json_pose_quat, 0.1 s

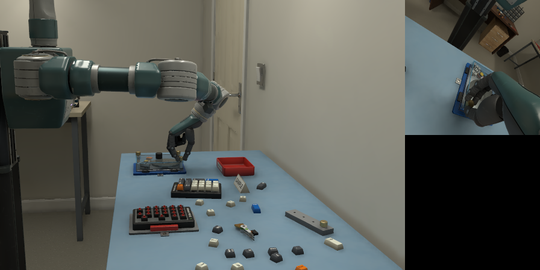R 442 64 903, 1 0 -100, -98 18 -1, 7, tips 16 36 124, 24 58 125, 6 58 125, -10 40 60, -21 40 55. Base. Camera 297 -1285 1246, 15 97 -20, 99 -15 1
{"arm": {"position": [0.442, 0.064, 0.903], "rotation": [0.002, -0.640, 0.768, -0.002], "gripper": 0.007, "thumb": [0.016, 0.036, 0.124], "index": [0.024, 0.058, 0.125], "middle": [0.006, 0.058, 0.125], "ring": [-0.010, 0.040, 0.060], "little": [-0.021, 0.040, 0.055]}, "base": [0.000, 0.000, 0.000]}

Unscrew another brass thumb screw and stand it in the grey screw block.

{"arm": {"position": [0.443, 0.064, 0.904], "rotation": [0.000, -0.799, 0.601, -0.004], "gripper": 0.000, "thumb": [0.015, 0.049, 0.119], "index": [0.023, 0.051, 0.123], "middle": [0.006, 0.051, 0.122], "ring": [-0.010, 0.041, 0.057], "little": [-0.021, 0.040, 0.053]}}
